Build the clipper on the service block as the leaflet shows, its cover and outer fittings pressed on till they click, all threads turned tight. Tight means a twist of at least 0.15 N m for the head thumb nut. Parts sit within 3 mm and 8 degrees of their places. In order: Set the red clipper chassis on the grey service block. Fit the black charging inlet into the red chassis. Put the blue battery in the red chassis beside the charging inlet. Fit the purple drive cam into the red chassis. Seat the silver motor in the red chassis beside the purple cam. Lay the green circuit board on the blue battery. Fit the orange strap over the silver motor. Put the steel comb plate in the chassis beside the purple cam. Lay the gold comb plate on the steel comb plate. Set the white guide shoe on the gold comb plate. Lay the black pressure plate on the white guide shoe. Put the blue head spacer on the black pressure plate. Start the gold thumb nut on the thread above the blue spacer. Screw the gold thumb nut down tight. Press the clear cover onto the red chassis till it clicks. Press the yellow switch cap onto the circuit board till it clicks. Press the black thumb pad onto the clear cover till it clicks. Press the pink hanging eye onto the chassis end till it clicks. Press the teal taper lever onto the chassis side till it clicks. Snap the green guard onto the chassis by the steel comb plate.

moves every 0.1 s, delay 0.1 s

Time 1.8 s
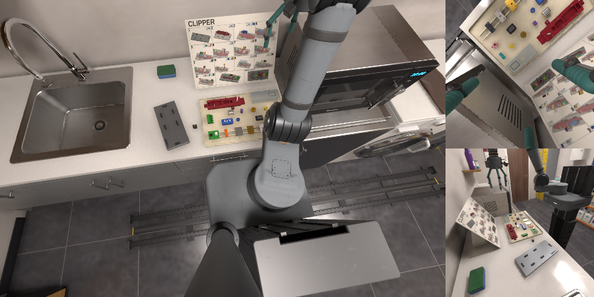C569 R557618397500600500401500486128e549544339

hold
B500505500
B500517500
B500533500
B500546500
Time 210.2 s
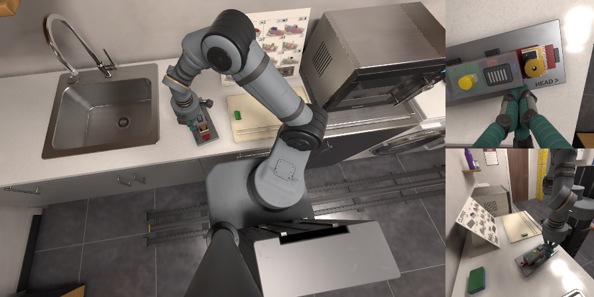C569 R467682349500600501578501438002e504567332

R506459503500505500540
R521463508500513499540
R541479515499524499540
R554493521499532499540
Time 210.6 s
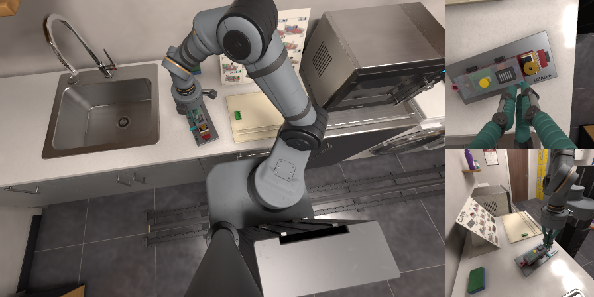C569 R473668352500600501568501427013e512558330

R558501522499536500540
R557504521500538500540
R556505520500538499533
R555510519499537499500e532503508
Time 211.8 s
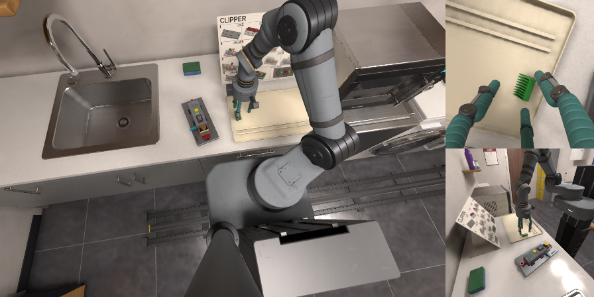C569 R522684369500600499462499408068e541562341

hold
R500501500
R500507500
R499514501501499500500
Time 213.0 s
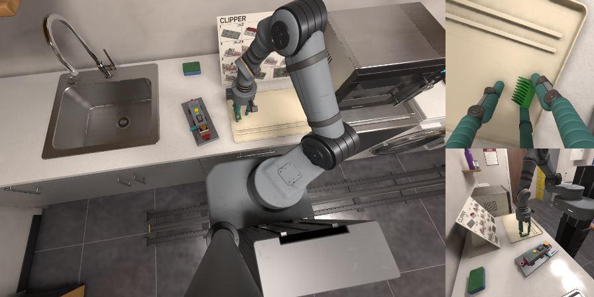C569 R522690370500600500463500407054e539566344

R500500500500500500490
R500499500
R500492500
R499483499500502500500
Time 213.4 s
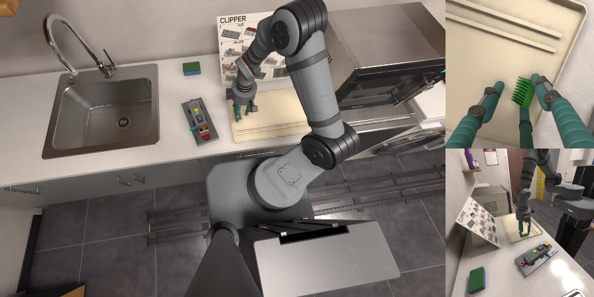C569 R522689370500600500463500407053e539566343

R495470495500511500500
R490459490500521500500
R479461480500529499500
R468469470499536499500
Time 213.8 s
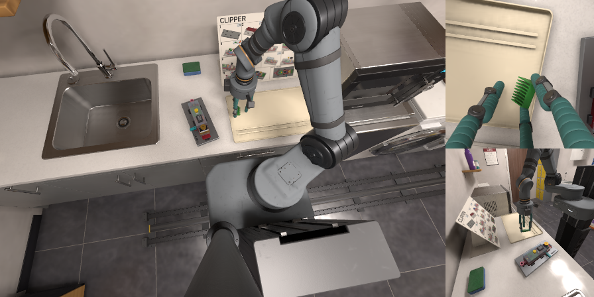C569 R519675367499600501443500418053e542558337

R460481465499539500500
R457490462499540500500e482496479
R458496460499540500500e480502480
R458499460500539501500
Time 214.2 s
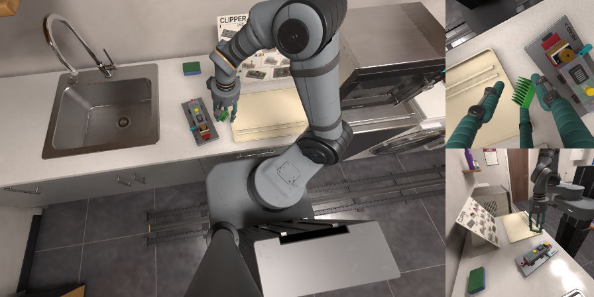C569 R501667351501600501407501464053e535552326

R459506462500536501500
R462514466499530501500
R476524479499518501500
R491531492
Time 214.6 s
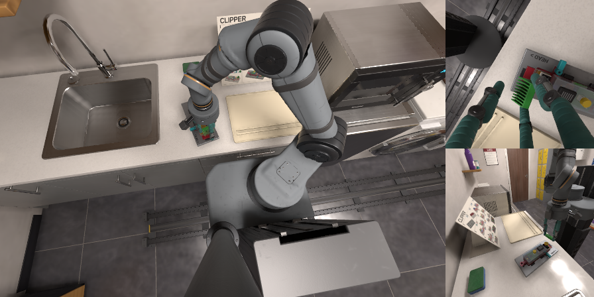C569 R485671336501600500401501512053e524556319

R500526499
R502516501500501501500
R501507501
R500502500
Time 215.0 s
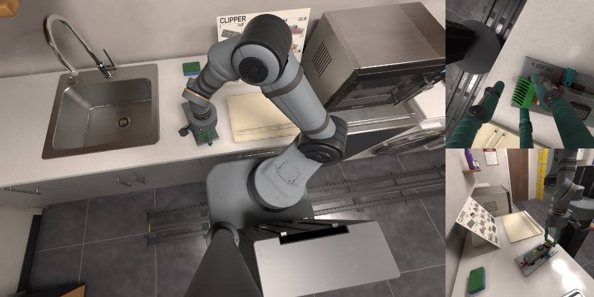C569 R484681335501600500401501515053e518562320

hold
hold
R500501502500499500500
R499503503
R499507502
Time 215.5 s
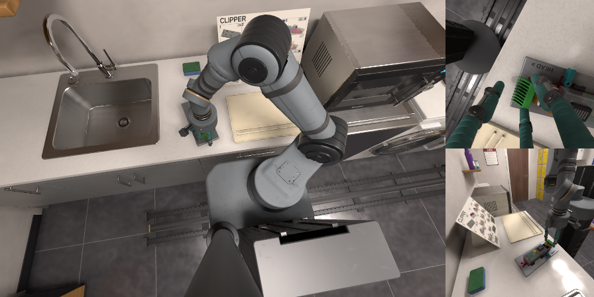C569 R484681335500600500401500514053e518562321

R500511501
R500509500
R500505500
R500504500
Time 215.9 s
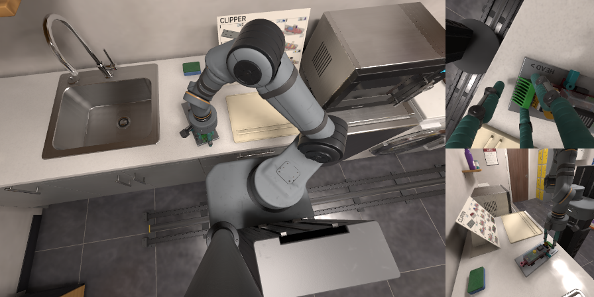C569 R483685336501600500401501514053e516564322

R500506500
R500508499
R500510500
R500512500
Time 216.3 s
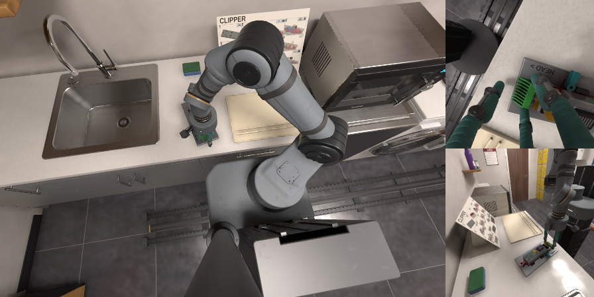C569 R483686336500600501401500514053e515565322

R500513500
hold
hold
R501509500
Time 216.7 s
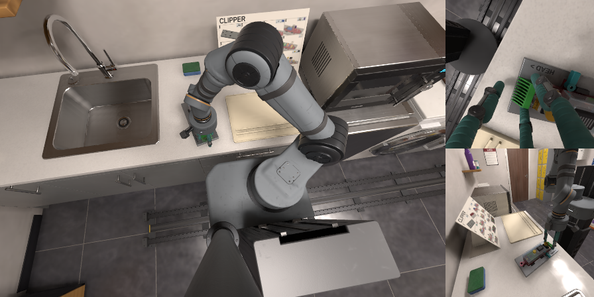C569 R482686336499600502401499514053e515565322

R501505500
R501502500
R501500500
R501498500
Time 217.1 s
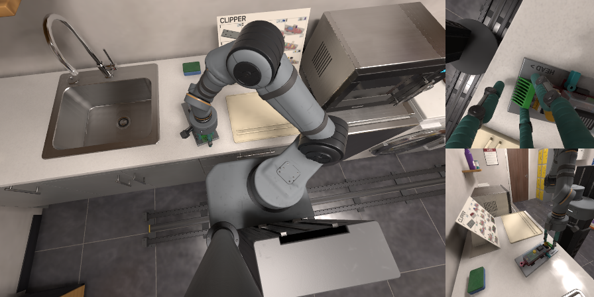C569 R483686336500600501401500514053e516565321

R500497500
hold
hold
hold
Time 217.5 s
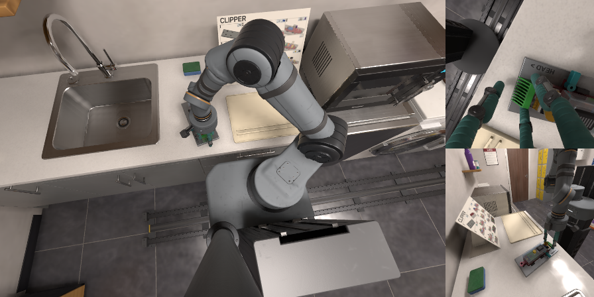C569 R484685336501600500401501514053e516564322

R500501500
R500502500500500500512
hold
hold
hold
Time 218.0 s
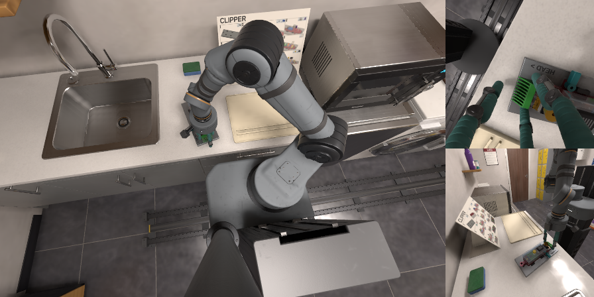C569 R483686336500600500401500514060e516565322

hold
R500494500
R500486500500500500525
R500473500
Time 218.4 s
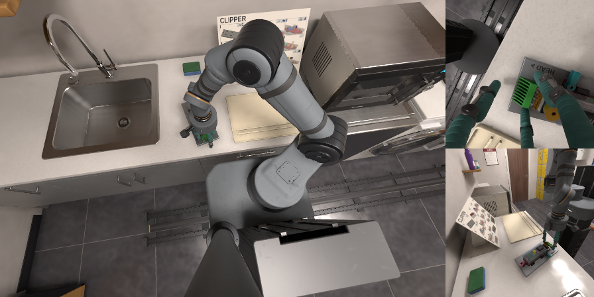C569 R483685336500600500401500514065e516564322

R501461499
R505455495
R510456489
R513464485
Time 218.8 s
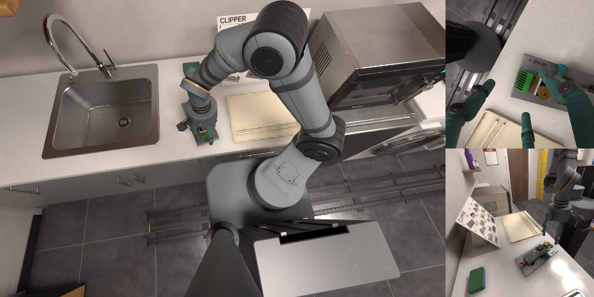C569 R484669335500600500401500514088e524554318

R513474485
R511484488
R507491493
R503496497
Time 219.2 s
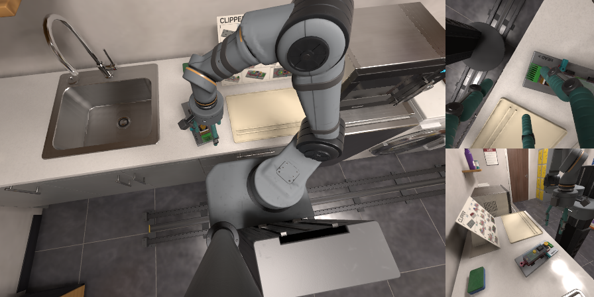C569 R489657329500600500401500514090e533547313

hold
hold
hold
hold
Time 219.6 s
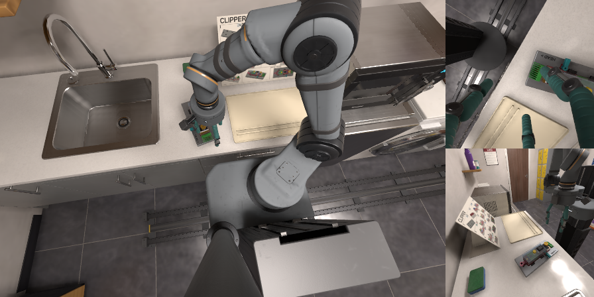C569 R490656328500600500401500514090e535547312

hold
hold
hold
hold
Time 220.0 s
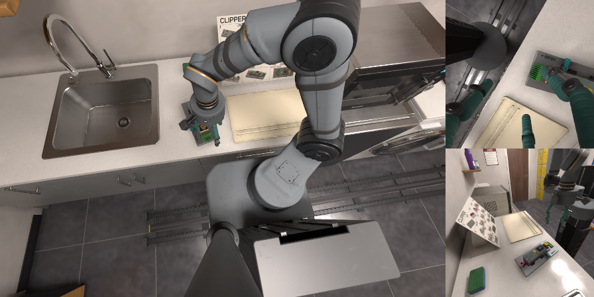C569 R490656328500600500401500514090e534547312

hold
hold
hold
hold
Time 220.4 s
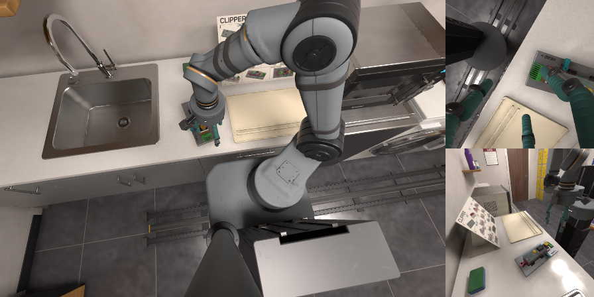C569 R490656328500600500401500514090e534547312

done
